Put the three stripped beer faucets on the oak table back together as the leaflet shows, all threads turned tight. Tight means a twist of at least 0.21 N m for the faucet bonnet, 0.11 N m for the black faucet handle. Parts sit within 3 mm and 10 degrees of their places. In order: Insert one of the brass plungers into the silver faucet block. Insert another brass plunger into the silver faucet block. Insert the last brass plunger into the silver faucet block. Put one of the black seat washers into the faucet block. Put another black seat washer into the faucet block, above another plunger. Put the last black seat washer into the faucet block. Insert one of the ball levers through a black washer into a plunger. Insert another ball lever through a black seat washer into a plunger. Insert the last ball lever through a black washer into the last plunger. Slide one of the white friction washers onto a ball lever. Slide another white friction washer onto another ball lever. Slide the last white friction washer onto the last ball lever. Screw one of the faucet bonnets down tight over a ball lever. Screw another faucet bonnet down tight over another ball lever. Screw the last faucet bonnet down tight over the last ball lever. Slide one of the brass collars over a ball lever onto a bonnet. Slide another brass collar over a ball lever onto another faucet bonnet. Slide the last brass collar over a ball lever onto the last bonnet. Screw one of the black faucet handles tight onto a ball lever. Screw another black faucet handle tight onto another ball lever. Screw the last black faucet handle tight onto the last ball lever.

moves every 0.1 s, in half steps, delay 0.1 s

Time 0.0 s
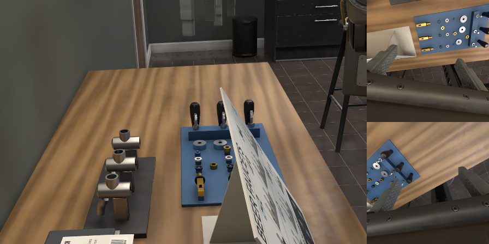C524 R524574580500600500537500593110e584483609 L504554474500600500537500593110e560484441

hold
R500498500 L500496500
R500490500e500490500 L500490500e500490500
R500480500e500478500 L502480501e500480500
R502468501e500466500 L502468501e499468497
R502460501e500460500 L502460501e500460500
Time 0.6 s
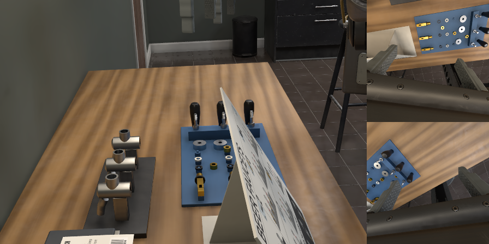C524 R524572579500600500537500593110e584481609 L504552474500600500537500593110e560482441

R502450501e502454501 L500450500e501454503
R500444500e504452499 L500444500e504450508
R500448500e503454499 L500446500e503452505
R500454500e500456500 L500454500e501456503
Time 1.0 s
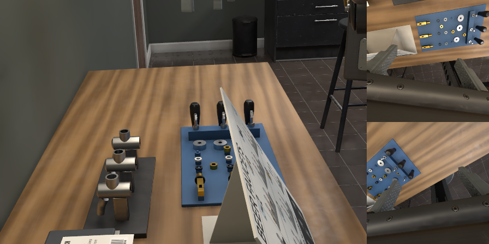C524 R524560579500600500537500593110e585470609 L504540474500600500537500593110e560471442

R500458500e500456500 L500458500e500456500
R500456500e500454500 L500456500e500456500
R499454502e500454500 L500454500e500456500
R502456501e500456500 L502456501e498456499
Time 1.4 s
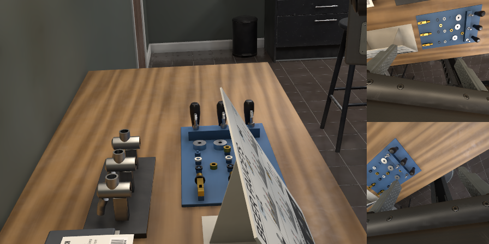C524 R524553579500600500537500593110e585463609 L504533474500600500537500593110e560464442

R502456501e500456500 L502456501e500456500
R500458500e500456500 L500458500e500456500
R500454500e500456500 L500456500e500456500
R500458500e500458500 L500458500e498458499
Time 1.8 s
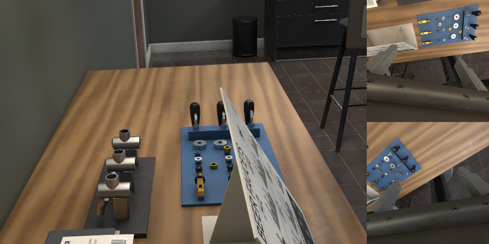C524 R524544580500600500537500593110e585454609 L504523474500600500537500593110e561455442

R500456500e500456500 L499456502e500456500
R499456502e500456500 L500454500e500456500
R500458500e497456501 L502458501e499456497
R500456500e499456502 L502456501e499456497
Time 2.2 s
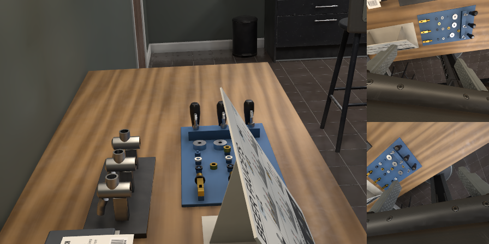C524 R524535580500600500537500593110e585445609 L504515474500600500537500593110e560446442

R502456501e500456500 L500456500e500456500
R502454501e502456501 L500454500e501456503
R500458500e500458500 L500458500e500456500
R500458500e498456499 L500458500e500456500
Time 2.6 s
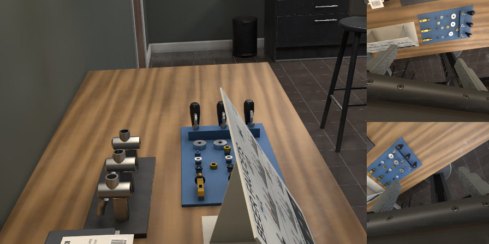C524 R524526579500600500537500593110e585436609 L504506474500600500537500593110e560437442

R500460500e498456499 L500458500e499458497
R500462500e497458501 L499462502e497460495
R500472500e496464501 L499472502e496466492
R502484501e497478501 L500484500e497480495
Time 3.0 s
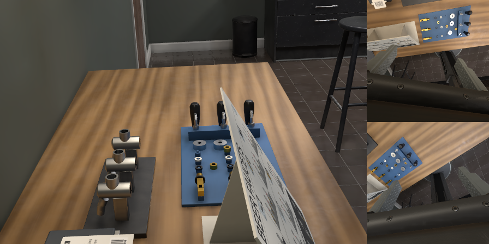C524 R524517579500600500537500593110e585427609 L504497474500600500537500593110e560428442

hold
hold
hold
hold
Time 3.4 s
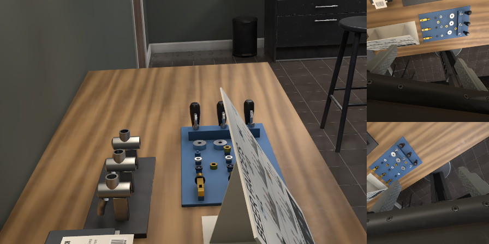C524 R524516579500600500537500593110e584425609 L504496474500600500537500593110e560426441

L502498501
R500498500 L503498499
L500500492
L500504479502500501500
L498510466505498504500
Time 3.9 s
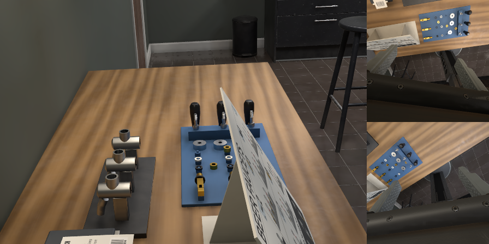C524 R524515580500600500537500593110e584425609 L504496472500600500537500593110e560426440

L500514452507498504500
L502520440507498504500e526524451
L504528432509498505500e529530446
L506540426511500505500e530542436
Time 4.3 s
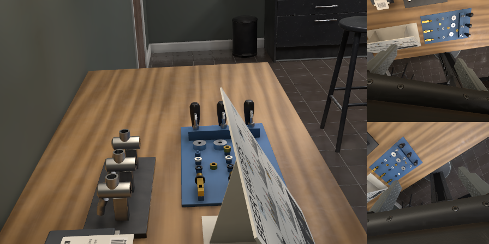C524 R524515579500600500537500593110e584425609 L504499462497600505536496593110e563430433

L508552427511502504500e528556431
L508566427511504504500e524566428
L511580432513506504500e523578427
L512594441514510502500e518588428
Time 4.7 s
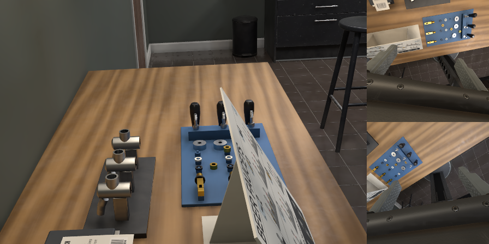C524 R524515580500600500537500593110e584425609 L506511448494599514538489592110e569441419

L514608456516514501500
L512620474516520501500
L511628497515524500500e491612449
L509630519515530500500e475618461
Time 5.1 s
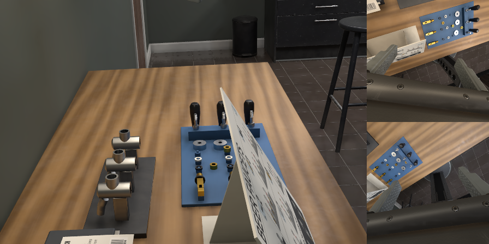C524 R524515579500600500537500593110e584425609 L508533440496596527548478585110e571461405

L505630544514536502500e463622472
L503626564511542504500e450616486
L500618580509548505500e437610499
L501608592508552507500e426600515
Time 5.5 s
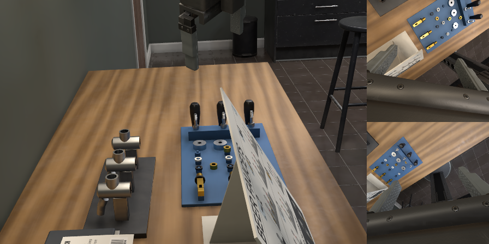C524 R524515579500600500537500593110e584425609 L509563451504593537572472563110e561490399

L500596601506556508500e418588527
L499582604503560511500e413574536
Re500500500 L500570601500562513500e412556548
L498554596498562514500e409536556
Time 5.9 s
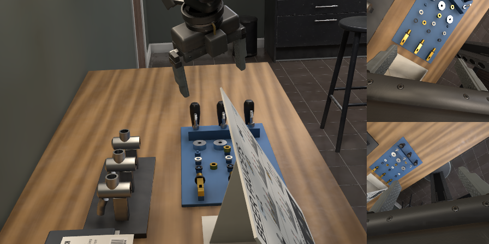C524 R524515579500600500537500593110e584425609 L509581472513592536593476527110e544506406

L494542586495562517500e412518561
L495536576492562519500e420510563
L494526561490558520500e423498566
L491518550488554519500e429486566
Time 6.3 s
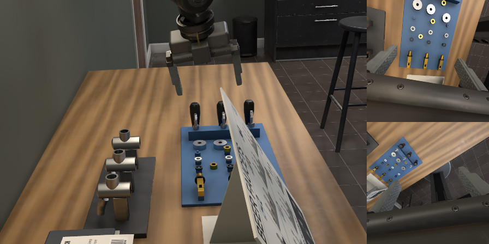C524 R524515579500600500537500593110e584425609 L508588486515595526599487491110e530509416

L486512538486552519500e439476563
L485506529486548519500e446472561
Re496494501 L483500520486542517500e456468553
Re496496501 L482496511487536515500e464466548
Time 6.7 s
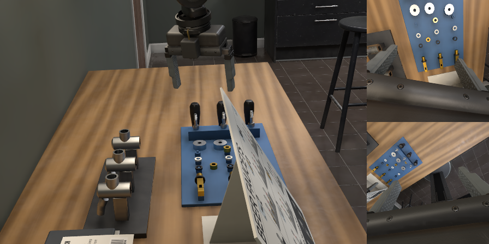C524 R524515580500600500537500593110e584425609 L505590493510599513590497457110e518505429

L482498505486532512500e470472543
L484494503488526511500e477472533
L487494502491520510500e483476526
L489494501493512508500e490484520
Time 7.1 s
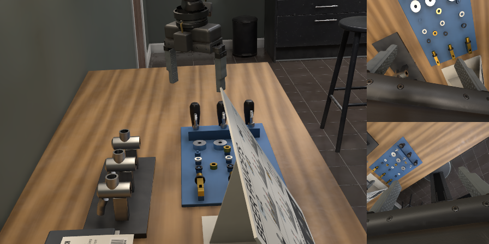C524 R524515579500600500537500593110e584425609 L501589495503600503579500439110e511499437

L496496501496508505500e494490513
hold
hold
L500502500
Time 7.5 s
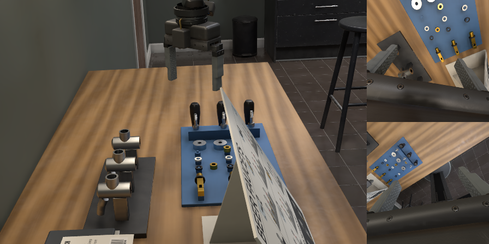C524 R524515579500600500537500593110e584425609 L500588495500600500576500435110e510496440

hold
hold
L500504500
L500514500500496500500
L501532498498488499500
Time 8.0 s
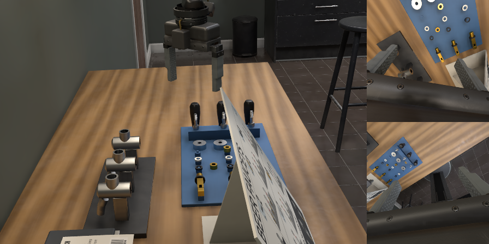C524 R524515579500600500537500593110e584425609 L500589495500600500576500435110e510496440

L501548496500480500500
L501558490500472500500
L503562484500466500500
L503562478500464500500
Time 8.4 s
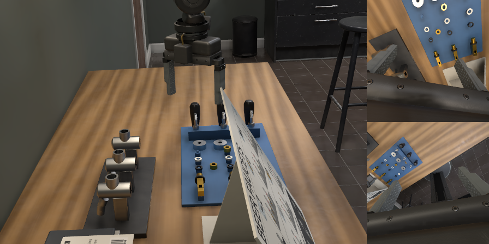C524 R524515580500600500537500593110e584425609 L500598494500600500584500446110e510502440

L502560473500464500500
L502556465500464500500
L502552459500462500460
L503550457500464500460
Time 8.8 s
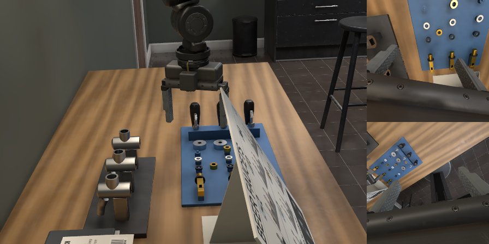C524 R524515579500600500537500593110e584425609 L501610488500600500595499469110e511509438

L501550456500468500460e517520478
L502546461500474500460e514514481
L501538469502478501460
L503530478499484502463
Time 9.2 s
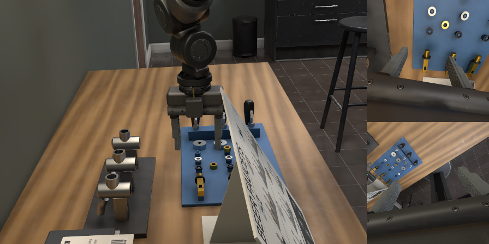C524 R524515579500600500537500593110e584425609 L501620480501600500600499491070e515514434

L503526484499488502500
L502518492500494500500
L499510497
L499504502
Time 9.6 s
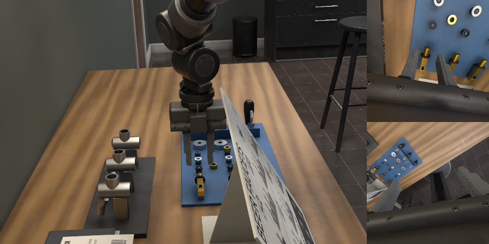C524 R524515579500600500537500593110e584425609 L501626476500600500600500500033e516516432

hold
hold
L500500500
hold
L501504498
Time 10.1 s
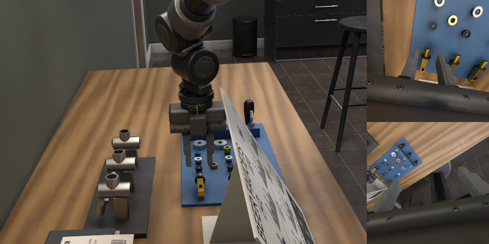C524 R524515579500600500537500593110e584425609 L501626476501600500600499500033e516517432

L501514498
L501526498
L499534497
L499534497
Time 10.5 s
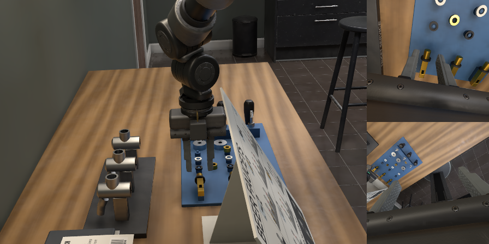C524 R524515579500600500537500593110e584425609 L501631476501600500600499500033e516519433

L501526498
L500514500
hold
hold
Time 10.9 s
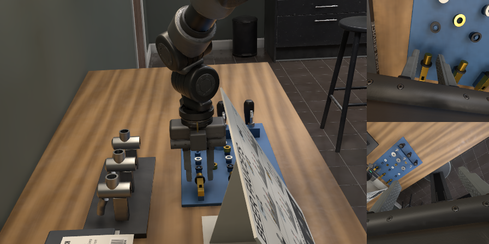C524 R524515579500600500537500593110e584425609 L501635476501600500600499500033e516521434

L502500501
L500500500500500500467
hold
L500500500
hold
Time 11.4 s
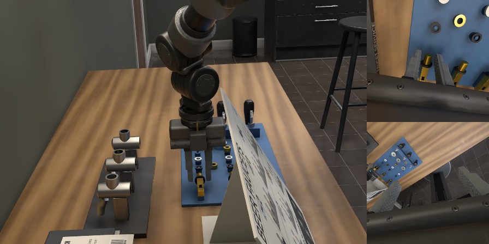C524 R524515579500600500537500593110e584425609 L501635476501600500600499500019e516522434

hold
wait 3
L500488500
L500472500
L498450499500508500500
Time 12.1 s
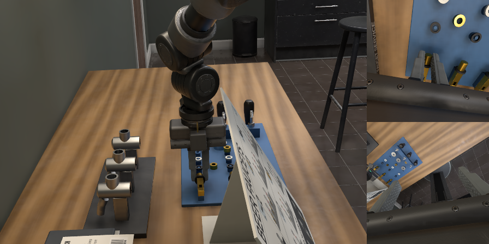C524 R524515579500600500537500593110e584425609 L501634476501600500600499500013e516521434

L499438497500518500500
L497434497500528500500
L495440494500536500500e504460487
L492446493498540499500
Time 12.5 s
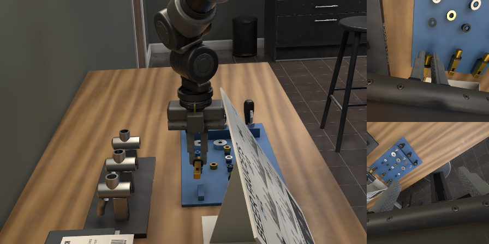C524 R524515579500600500537500593110e584425609 L500623475500600500599500489013e517515430

L488446490500540500500
L487448488500540500500
L486450485500538500500
L482452484498538499500
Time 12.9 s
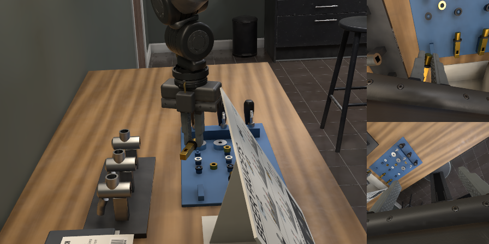C524 R524515580500600500537500593110e584425609 L498612473500600500592500462013e519508427

L477454480498540499500
L472458477500540500500
L470462474500540500500
L467468471500540500500
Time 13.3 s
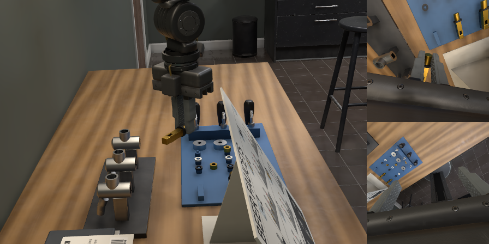C524 R524515579500600500537500593110e584425609 L494603469500600500578500438013e521504424

L466472468500540500500
L465480466500538500500
L463484465499538502500
L461490465499540502500e499488502
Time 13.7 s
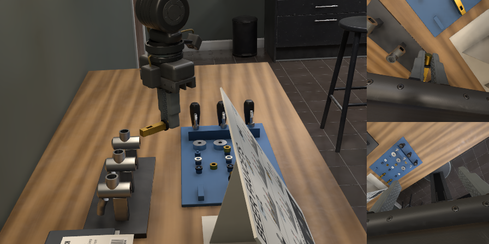C524 R524515579500600500537500593110e584425609 L487597463501600500558500419013e523501422

L461494465499540502500
L460500467500540500500
L461508465500538500500
L461518465499538502500
